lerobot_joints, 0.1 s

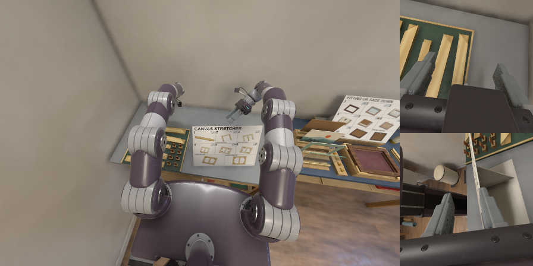R joints 3 63 5 49 -143 -99 -96, 517 -79 323, -47 63 -62, 85 14 -50, 40. L joints 4 55 23 45 128 -65 -66, 595 384 264, -2 71 -70, 100 2 -1, 94. Torso joints 895. Base. Camera 16 11 899, 55 8 -83, 15 -99 0
{"right_j1.pos": 3.1, "right_j2.pos": 62.7, "right_j3.pos": 5.4, "right_j4.pos": 49.0, "right_j5.pos": -142.6, "right_j6.pos": -99.1, "right_j7.pos": -96.4, "right_grip.pos": 43, "left_j1.pos": 3.8, "left_j2.pos": 55.4, "left_j3.pos": 23.2, "left_j4.pos": 45.5, "left_j5.pos": 128.2, "left_j6.pos": -65.4, "left_j7.pos": -66.4, "left_grip.pos": 100, "t1.pos": 894.9, "forward.pos": 0.0, "left.pos": 0.0, "turn_left.pos": 0.0}

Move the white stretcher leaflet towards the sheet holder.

{"right_j1.pos": 3.0, "right_j2.pos": 65.8, "right_j3.pos": 6.4, "right_j4.pos": 47.7, "right_j5.pos": -142.4, "right_j6.pos": -96.6, "right_j7.pos": -98.0, "right_grip.pos": 43, "left_j1.pos": 3.9, "left_j2.pos": 55.2, "left_j3.pos": 23.3, "left_j4.pos": 45.6, "left_j5.pos": 128.2, "left_j6.pos": -65.4, "left_j7.pos": -66.3, "left_grip.pos": 100, "t1.pos": 894.9, "forward.pos": -0.1, "left.pos": 0.1, "turn_left.pos": 0.0}
